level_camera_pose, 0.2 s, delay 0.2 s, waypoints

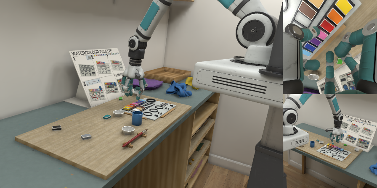R -22 329 1161, -4 100 2, -73 -5 68, 37, tips 0 -44 148, 26 -8 108, 11 14 146, -10 14 147, -26 -8 109. Base. Camera 406, 2 27 96, 100 -9 0
R495582540496600502427495568037t500500500i500500500m500500500r500500500l500500500 B500500500

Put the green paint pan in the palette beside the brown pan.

R485581558499600500469499595036t500503498
